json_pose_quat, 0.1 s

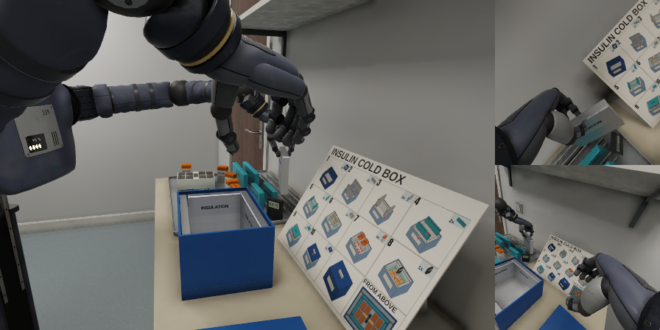R 685 -309 369, -5 47 -88, 78 57 26, 44, tips 15 17 124, 21 76 125, 4 76 125, -13 76 121, -27 79 109. L 717 231 223, 13 2 -99, -98 -12 -13, 6, tips 15 -32 124, 16 -62 125, 7 -44 64, -10 -41 57, -22 -41 52. Base. Camera 723 -671 435, -12 95 -27, 99 13 2
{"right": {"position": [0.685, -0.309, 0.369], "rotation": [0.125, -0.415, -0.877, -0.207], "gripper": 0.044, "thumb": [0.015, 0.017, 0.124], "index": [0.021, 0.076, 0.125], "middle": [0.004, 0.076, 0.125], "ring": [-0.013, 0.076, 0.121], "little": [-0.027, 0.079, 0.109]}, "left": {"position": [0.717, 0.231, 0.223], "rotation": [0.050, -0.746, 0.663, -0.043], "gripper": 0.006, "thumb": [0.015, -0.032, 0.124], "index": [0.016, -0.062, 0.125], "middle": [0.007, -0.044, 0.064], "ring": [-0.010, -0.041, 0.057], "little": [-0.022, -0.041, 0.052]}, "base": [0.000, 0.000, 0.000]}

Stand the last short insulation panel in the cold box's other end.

{"right": {"position": [0.685, -0.309, 0.370], "rotation": [0.124, -0.414, -0.877, -0.207], "gripper": 0.043, "thumb": [0.015, 0.018, 0.124], "ring": [-0.012, 0.077, 0.121]}, "left": {"position": [0.699, 0.183, 0.244], "rotation": [0.044, -0.705, 0.706, -0.044], "gripper": 0.000, "thumb": [0.017, -0.045, 0.120], "index": [0.018, -0.049, 0.121], "middle": [0.007, -0.045, 0.063], "ring": [-0.010, -0.042, 0.056], "little": [-0.022, -0.041, 0.051]}}
